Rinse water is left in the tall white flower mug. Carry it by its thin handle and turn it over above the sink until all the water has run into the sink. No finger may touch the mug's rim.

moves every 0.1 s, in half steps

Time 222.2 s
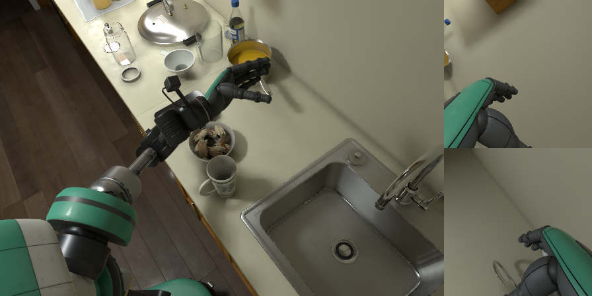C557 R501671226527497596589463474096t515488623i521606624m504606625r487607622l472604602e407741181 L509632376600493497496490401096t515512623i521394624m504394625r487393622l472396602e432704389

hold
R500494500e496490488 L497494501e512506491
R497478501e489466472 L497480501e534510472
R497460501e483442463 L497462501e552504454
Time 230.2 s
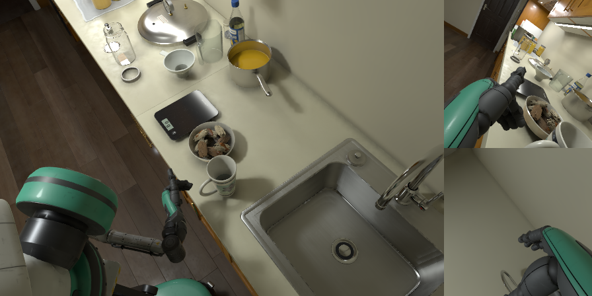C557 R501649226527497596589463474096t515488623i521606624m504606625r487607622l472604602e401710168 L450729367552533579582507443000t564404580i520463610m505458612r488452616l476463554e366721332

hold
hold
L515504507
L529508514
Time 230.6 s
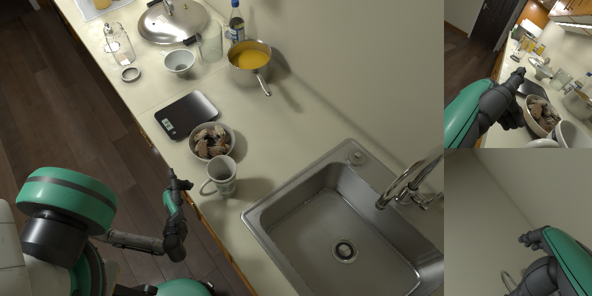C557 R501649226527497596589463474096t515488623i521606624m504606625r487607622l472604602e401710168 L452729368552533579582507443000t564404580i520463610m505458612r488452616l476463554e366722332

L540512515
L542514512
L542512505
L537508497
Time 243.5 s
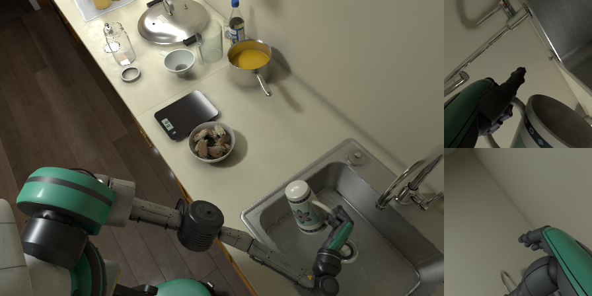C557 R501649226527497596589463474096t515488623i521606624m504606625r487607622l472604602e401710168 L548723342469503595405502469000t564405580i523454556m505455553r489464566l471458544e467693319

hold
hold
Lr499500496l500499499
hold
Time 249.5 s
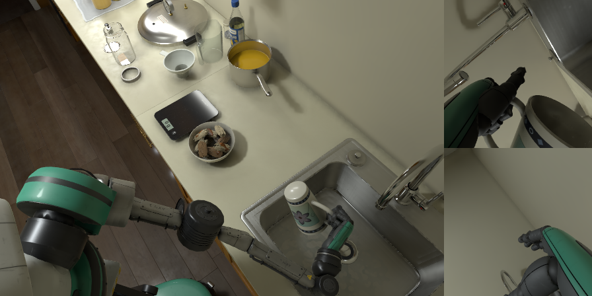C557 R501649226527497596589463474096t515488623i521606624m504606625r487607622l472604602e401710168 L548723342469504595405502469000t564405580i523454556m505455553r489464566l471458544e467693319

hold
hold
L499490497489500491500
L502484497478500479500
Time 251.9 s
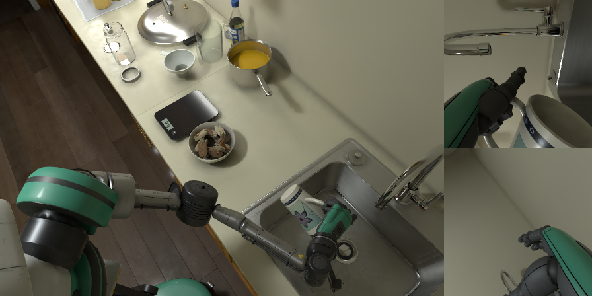C557 R501649226527497596589463474096t515488623i521606624m504606625r487607622l472604602e401710168 L549721341483557580412528461000t564405580i523454556m505455553r489464566l471458544e463698336

L491496506472500473500e482514541
L490496508470500472500e479514541
L490494508470500472500
L490494508470500472500
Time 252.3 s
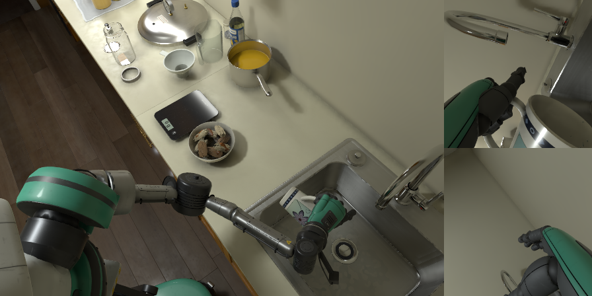C557 R501649226527498596589463474096t515488623i521606624m504606625r487607622l472604602e401710168 L547722343496574567419537455000t564405580i523454556m505455553r489464566l471458544e458702344

L489492510472500473500
L488488511472500473500
L486484510472500473500
L485484512470498472500
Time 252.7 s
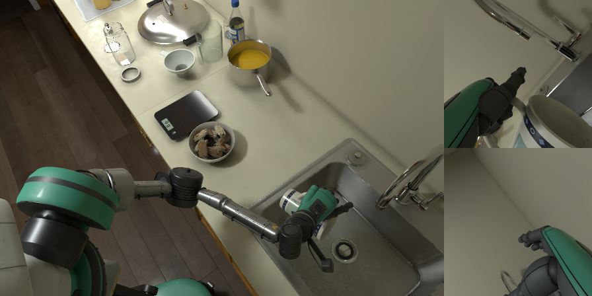C557 R501649226527497596589463474096t515488623i521606624m504606625r487607622l472604602e401710168 L546720344513585551427543447000t564405580i523454556m505455553r489464566l471458544e452705351

L485486512470498472500
L484486514472500473500
L484488514472498473500
L485488517472496473500
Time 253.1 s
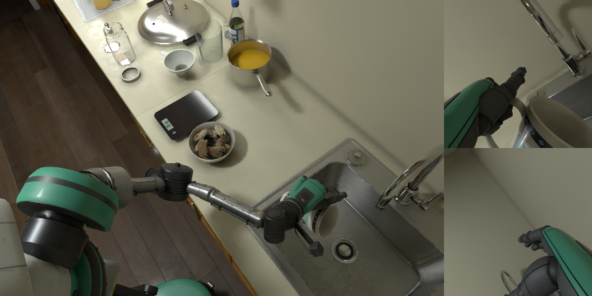C557 R501649226527497596589463474096t515488623i521606624m504606625r487607622l472604602e401710168 L544718346530589533437545437000t564405580i523454556m505455553r489464566l471458544e444709358

L484490514472492473500e464512524
L483490516473490471500
L481492516473488471500
L477492518475486472500
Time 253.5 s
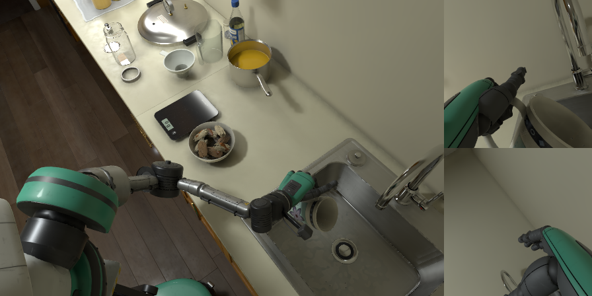C557 R501649226527497596589463474096t515488623i521606624m504606625r487607622l472604602e401710168 L541717349546587519451543424000t564405580i523454556m505455553r489464566l471458544e437712362

L468492520477484472500
L462494523477484472500t499499500
L454496528479482470500t495497499
L450496530479482470500t494497499
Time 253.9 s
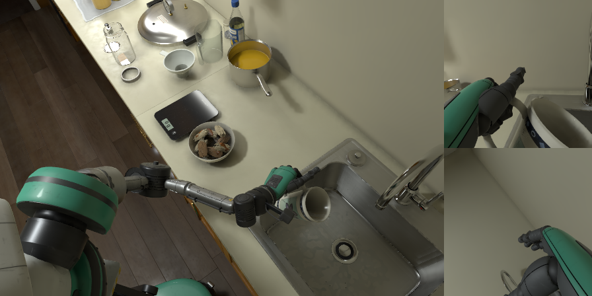C557 R501649226527497596589463474096t515488623i521606624m504606625r487607622l472604602e401710168 L534716354562577513469539413000t562403580i523454556m505455553r489465566l471458544e426716364

L446496530480480471500t496498499e435514509
L443498531483478471500t496498499e435512506
L439500530485478472500t496498499e433514501
L437504529486478470500e430516494
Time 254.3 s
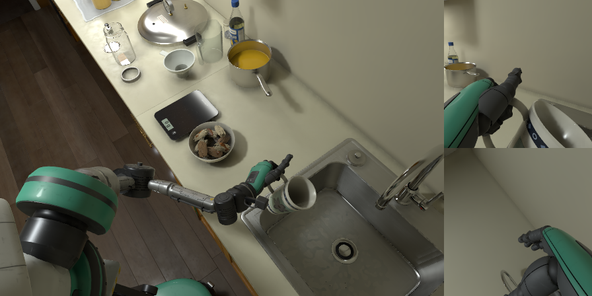C557 R501649226527497596589463474096t515488623i521606624m504606625r487607622l472604602e401710168 L522715361575565515490533406000t557401579i523454556m505455553r489465567l471458544e412719365

L437504529487476471500e433514491
L436506526488474469500e436512486
L436508526490474470500e436510481
L435510525491474469500e438508478
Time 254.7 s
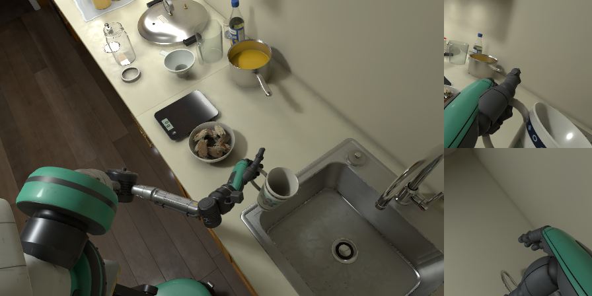C557 R501649226527497596589463474096t515488623i521606624m504606625r487607622l472604602e401710168 L510716367584549524513526404000t555400578i523454556m505455553r489465567l471458544e399721363

L436510524493472470500e444506477
L435514521495470471500e450508474
L435514521497468475500e457508471
L433514520499468476500e464508471
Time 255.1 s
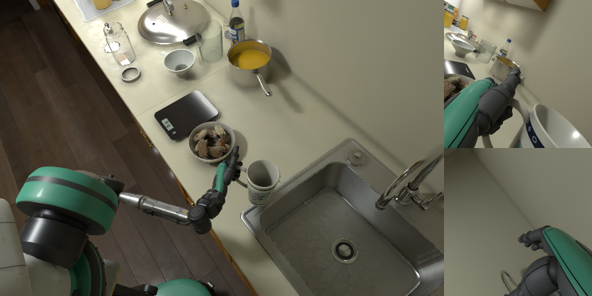C557 R501649226527497596589463474096t515488623i521606624m504606625r487607622l472604602e401710168 L496718372585533541537518409000t555400578i523454556m505455553r489465567l471458544e388722358

L435514518501464479500e474508470
L437514517502462485500
L443512516504460490500e494516454
L447512514503460495500e502522447
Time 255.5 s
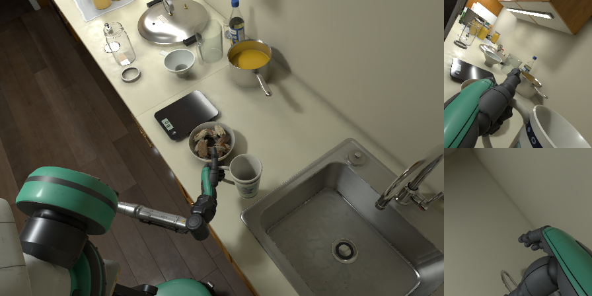C557 R501649226527498596589463474096t515488623i521606624m504606625r487607622l472604602e401710168 L483720377574523563560516422000t555400578i523454556m505455553r489465567l471458544e384724351

L453510511503458499500e515522450
L459508510502458501500
L467508508501458503500e531518451
L472512506501460503500r500499495e535518451
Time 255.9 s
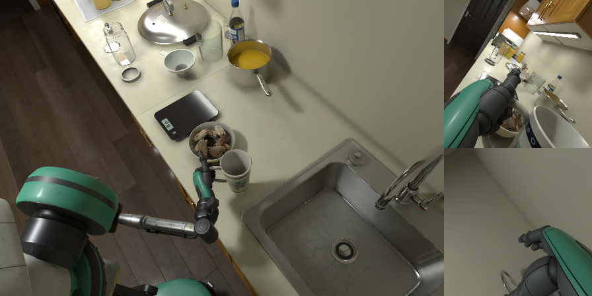C557 R501649226527498596589463474096t515488623i521606624m504606625r487607622l472604602e401710168 L474722380553523582580518443000t555400578i523454556m505455553r489465567l471458544e387728341

L479510503501464503500
L484508499500470500500
L491504499500482500500
hold
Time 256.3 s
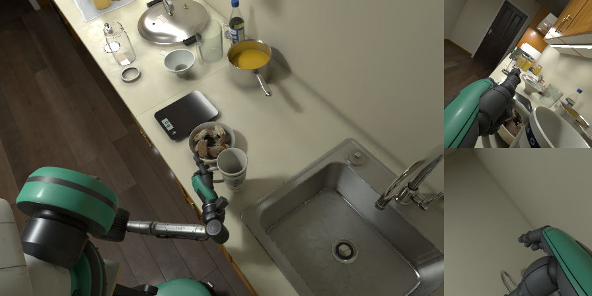C557 R501649226527497596589463474096t515488623i521606624m504606625r487607622l472604602e401710168 L471724380538522590588520458000t555400578i523454556m505455553r489465566l471458544e393730335

hold
L500498500499500497500
hold
hold
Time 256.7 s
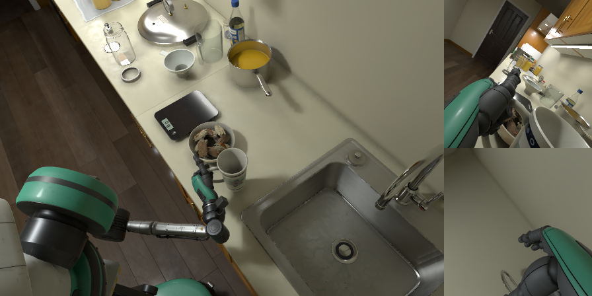C557 R501649226527497596589463474096t515488623i521606624m504606625r487607622l472604602e401710168 L471724380538522590588520458000t555400578i523454556m505455553r489465566l471458544e393730335

hold
L498498499499500497500
hold
hold
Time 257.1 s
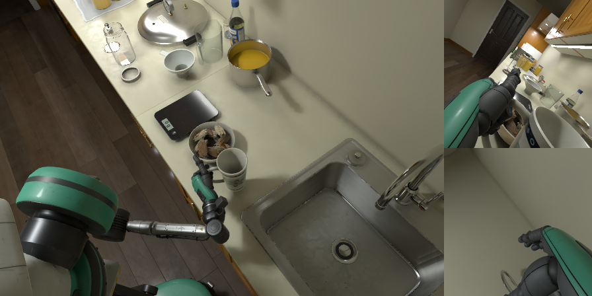C557 R501649226527497596589463474096t515488623i521606624m504606625r487607622l472604602e401710168 L470724380538522590589519458000t555400578i523454556m505455553r489465566l471458544e393730335

hold
hold
hold
hold
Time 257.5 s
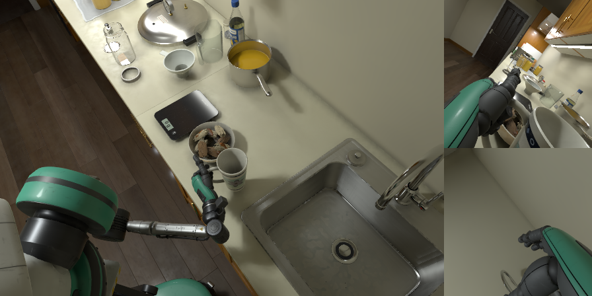C557 R501649226527497596589463474096t515488623i521606624m504606625r487607622l472604602e401710168 L470724380538522590589519458000t555400578i523454556m505455553r489465566l471458544e393730335

hold
hold
hold
hold
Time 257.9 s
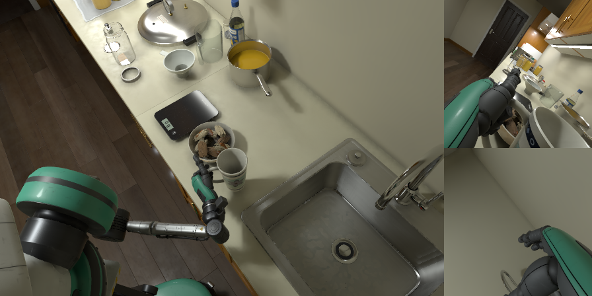C557 R501649226527497596589463474096t515488623i521606624m504606625r487607622l472604602e401710168 L470724380538522590589519458000t555400578i523454556m505455553r489465566l471458544e393730335

hold
L500504500
L500512500498500499500
L500520500
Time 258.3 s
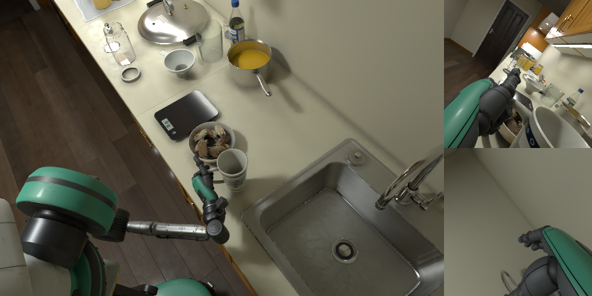C557 R501649226527497596589463474096t515488623i521606624m504606625r487607622l472604602e401710168 L471726380538522590589519458000t555400578i523454556m505455553r489465566l471458544e393730335

L500522500
L500522500
L498522499498500499500
L498520499
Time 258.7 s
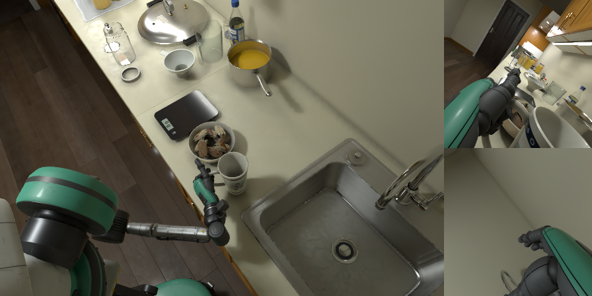C557 R501649226527497596589463474096t515488623i521606624m504606625r487607622l472604602e401710168 L471731380538523590589519458000t555400578i523454556m505455553r489465566l471458544e393730334

L498516499
L500512500
L501510498
hold
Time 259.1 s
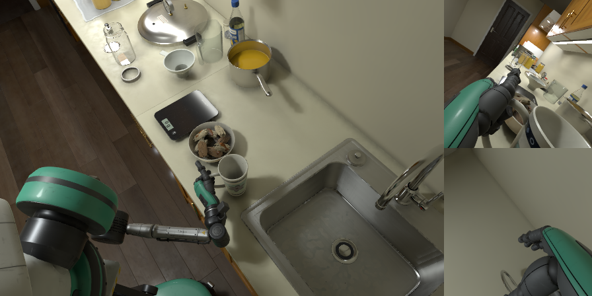C557 R501649226527497596589463474096t515488623i521606624m504606625r487607622l472604602e401710168 L471734380538523590589519458000t555400578i523454556m505455553r489465566l471458544e393730334

hold
L500500500498500499500
hold
hold
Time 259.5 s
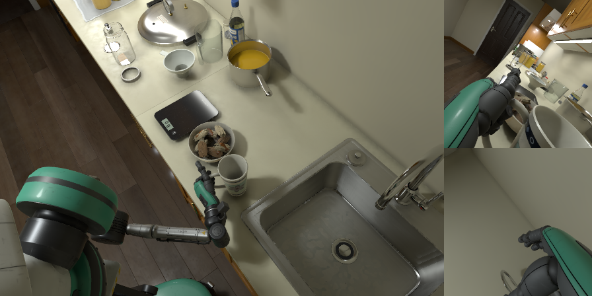C557 R501649226527497596589463474096t515488623i521606624m504606625r487607622l472604602e401710168 L471734380538523589589518457000t555400578i523454555m505455553r489465566l471458544e393730333

hold
hold
hold
hold
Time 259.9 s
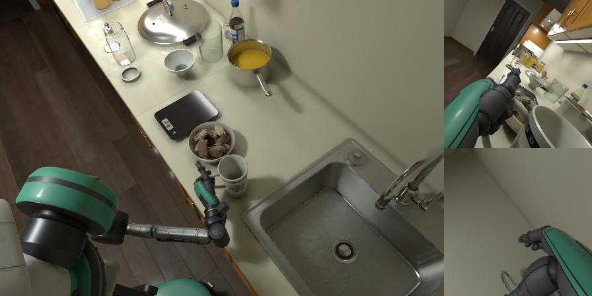C557 R501649226527497596589463474096t515488623i521606624m504606625r487607622l472604602e401710168 L471734380538523589589518457000t555400578i523454555m505455553r489465566l471458544e393730333

Lr499499495
hold
hold
Lt499500500i500504502m500503504r500501507
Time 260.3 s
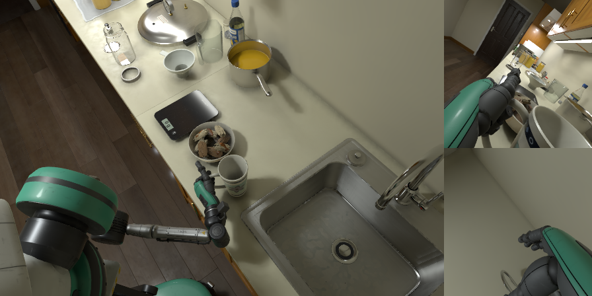C557 R501649226527497596589463474096t515488623i521606624m504606625r487607622l472604602e401710168 L471734380538523589589518457000t555400578i523454555m505455553r489465566l471458544e393730333

Li500503503m501502507r500498510
Li501503505m501502507r500498510
Li501502506m501501508r500496511
Li501503505m500502506r500495511
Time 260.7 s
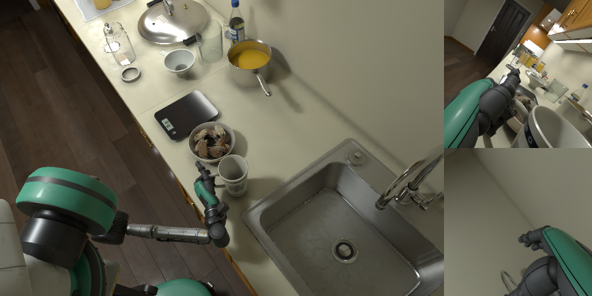C557 R501649226527497596589463474096t515488623i521606624m504606625r487607622l472604602e401710168 L471734380538523589589518457000t554400578i523458561m506458562r489464579l471458544e393730333

Li501504503m500503504r500495511
Li499505501m500504503r500494511
Li499505500m500504503r500495509
Li498504501m500504503r500499506
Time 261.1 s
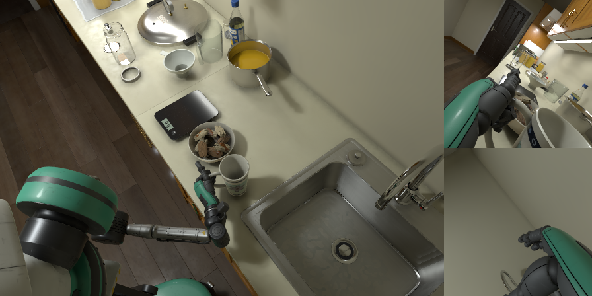C557 R501649226527497596589463474096t515488623i521606624m504606625r487607622l472604602e401710168 L471734380538523589589518458000t554400578i523464564m506463567r489458592l471458544e393730333

Li499504502m500503504r500504502
Li499503503m500503504r500506501
Li499502505m500502506r500504502
Li499501507m500500508r500502503
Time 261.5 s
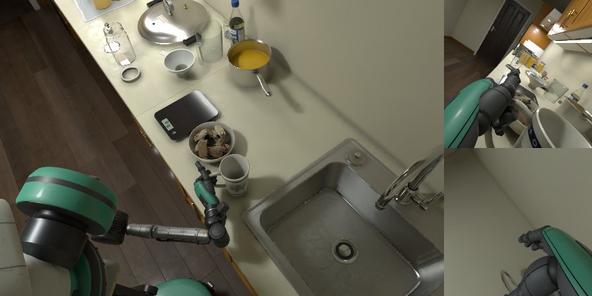C557 R501649226527497596589463474096t515488623i521606624m504606625r487607622l472604602e401710168 L471734380538523589589518457000t554400578i521468568m506467573r489463595l471458544e393730333

Li499500508m500498510r501500504
Li499499508m500497511r501500505
Li499499508m500498509r500499505
Li499500507m500499508r500499505
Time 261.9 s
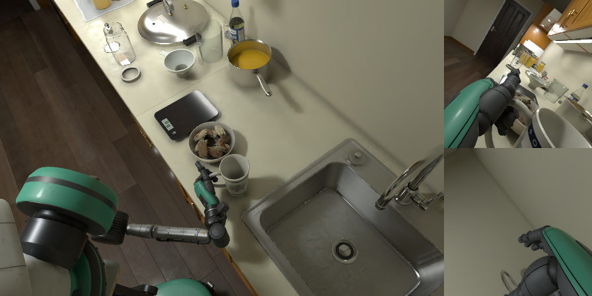C557 R501649226527497596589463474096t515488623i521606624m504606625r487607622l472604602e401710168 L471734380538523589589518457000t554400578i520467578m506464586r490462601l471458544e393730333

Li500500506m500499507r500499505
Li500501505m500500506r500498505
Li500501505m499500506r499498505
Li500501505m499500506
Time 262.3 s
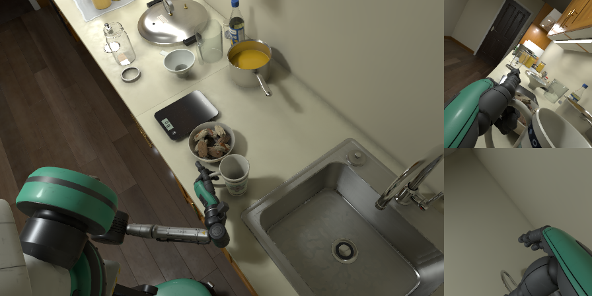C557 R501649226527497596589463474096t515488623i521606624m504606625r487607622l472604602e401710168 L471734380538523589589518457000t554400578i520469585m506464594r490460608l471458544e393730333

Li500500505m500500506
L496500502i500500505m500499506
L492502502i500500505m500499506
L485502502i500500505m500499506
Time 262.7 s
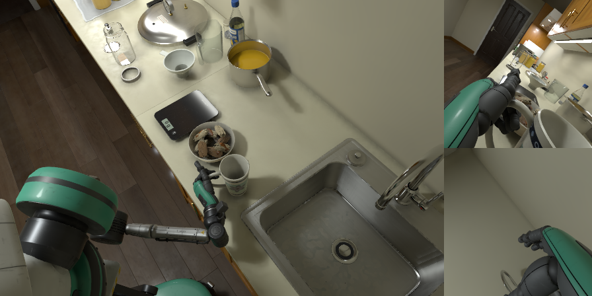C557 R501649226527497596589463474096t515488623i521606624m504606625r487607622l472604602e401710168 L470734380538523589589518457000t554400578i520469592m505463602r489460608l471458544e392730334

L482502503i500500505
L476502504i500499505
L472502504i500499505m500500501
L468502499i500499505
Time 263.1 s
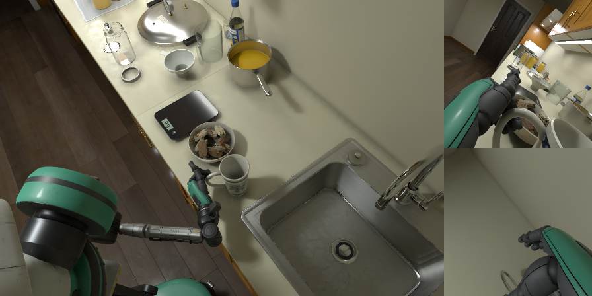C557 R501649226527497596589463474096t515488623i521606624m504606625r487607622l472604602e401710168 L464734381538523589589518457000t554400578i520468598m506463605r489460608l471458544e387729334

L466498493i500499505
L467484482e470492503
L469468471
L473450464
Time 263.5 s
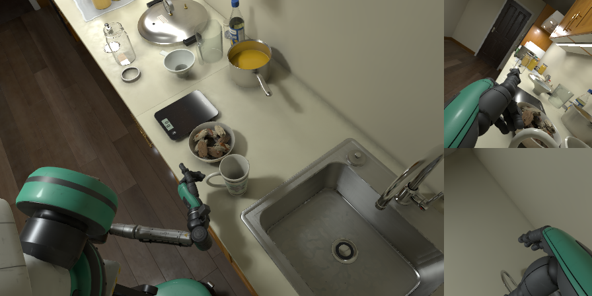C557 R501649226527497596589463474096t515488623i521606624m504606625r487607622l472604602e401710168 L458730377538523589589518457000t554400578i520467602m506463605r489460608l471458544e381728334

L477440465e485496479
L486438470e489500465
L491444476e497502467
L494452482
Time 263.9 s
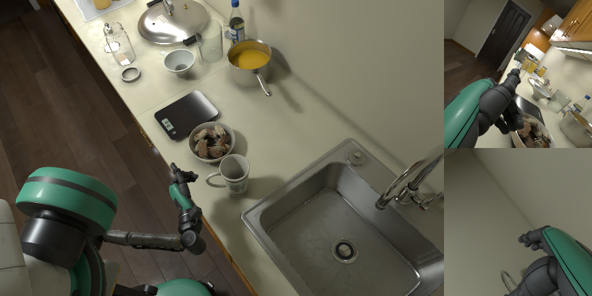C557 R501649226527497596589463474096t515488623i521606624m504606625r487607622l472604602e401710168 L455718371538524589589518457000t554400578i520467602m506463605r489460608l471458544e379727328

L497460489
L499476494
hold
hold
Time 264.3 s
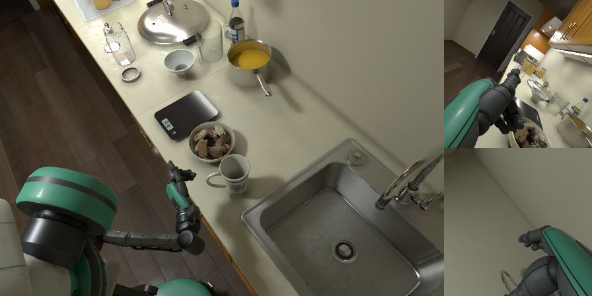C557 R501649226527497596589463474096t515488623i521606624m504606625r487607622l472604602e401710168 L455714370538523589589518457000t554400578i520467602m506463605r489460608l471458544e379728327

hold
hold
hold
L502500501
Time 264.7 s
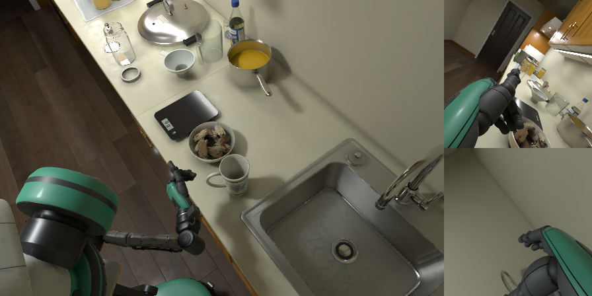C557 R501649226527497596589463474096t515488623i521606624m504606625r487607622l472604602e401710168 L455714370538523589589518457000t554400578i520467602m506463605r489460608l471458544e379728328

hold
hold
hold
hold
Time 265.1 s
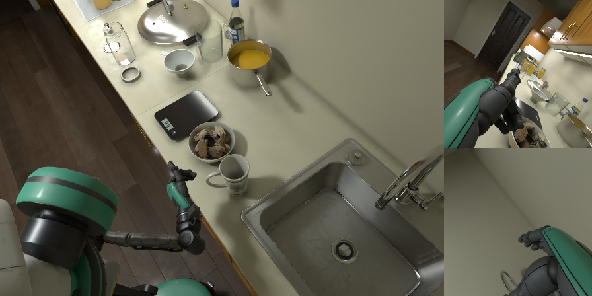C557 R501649226527497596589463474096t515488623i521606624m504606625r487607622l472604602e401710168 L455714370538523589589518457000t554400578i520467602m506463605r489460608l471458544e379728328

hold
hold
hold
hold
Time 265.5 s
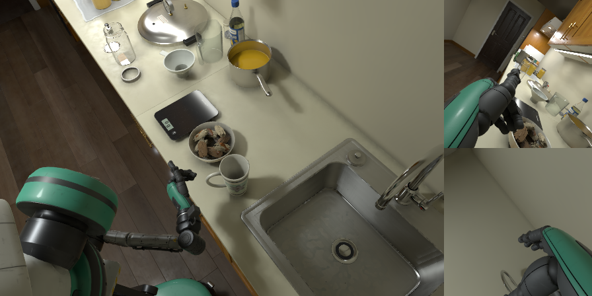C557 R501649226527497596589463474096t515488623i521606624m504606625r487607622l472604602e401710168 L455714370538523589589518457000t554400578i520467602m506463605r489460608l471458544e379728328

hold
hold
hold
hold
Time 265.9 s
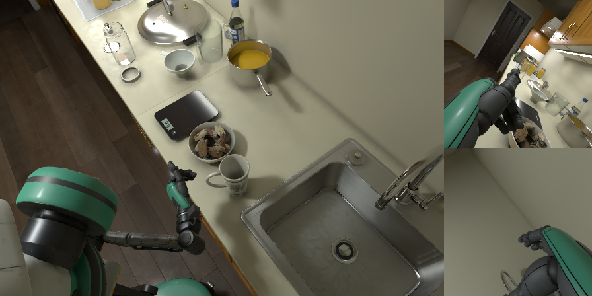C557 R501649226527497596589463474096t515488623i521606624m504606625r487607622l472604602e401710168 L455714370538523589589518457000t554400578i520467602m506463605r489460608l471458544e379728328

hold
hold
hold
hold
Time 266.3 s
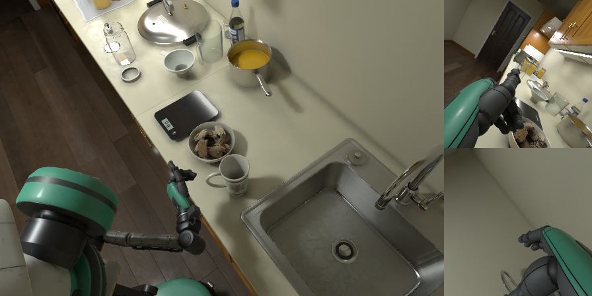C557 R501649226527497596589463474096t515488623i521606624m504606625r487607622l472604602e401710168 L455714370538523589589518457000t554400578i520467602m506463605r489460608l471458544e379728328

hold
hold
hold
hold
